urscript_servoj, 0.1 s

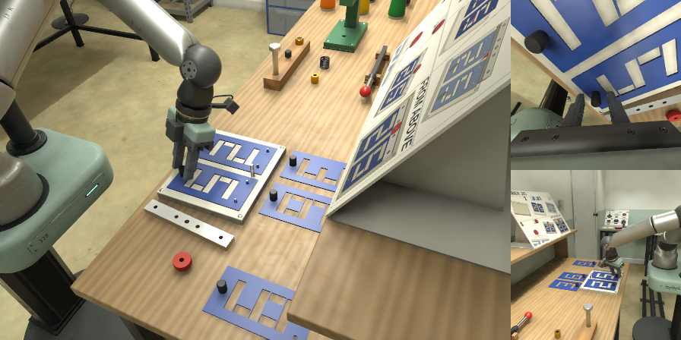R joints -97 58 -75 120 45 71 113, 325 215 38, -17 -33 -93, 89 -46 0, 36. Torso joints 432. Base. Camera 745 -244 600, -34 63 -70, 91 42 -6
servoj([-1.6944, 1.0197, -1.3168, 2.0948, 0.7797, 1.2318, 1.9699])
rq_move(172)
set_torso([0.432])
set_base([0.000, 0.000, 0.0000])

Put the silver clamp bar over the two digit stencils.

servoj([-1.6973, 1.0152, -1.3228, 2.0943, 0.7739, 1.2360, 1.9712])
